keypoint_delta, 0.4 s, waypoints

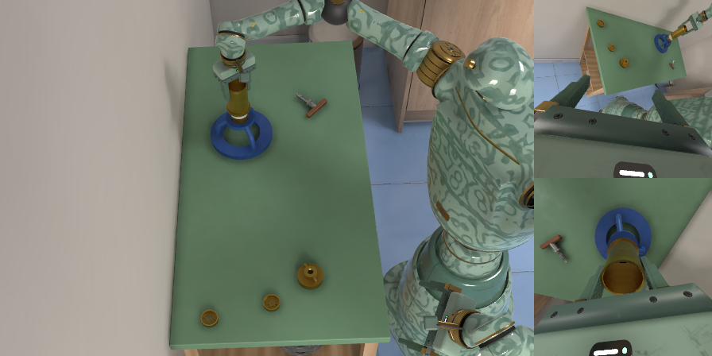R -142 1496 1404, 0 100 0, -83 0 -56, 60. L 245 1308 617, -51 67 54, 39 -38 84, 110. Base. Camera 1698, -3 81 59, 100 4 0

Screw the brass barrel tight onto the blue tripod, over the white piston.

R500510500492500495510500508 L501500500500499500500499499 B500500500
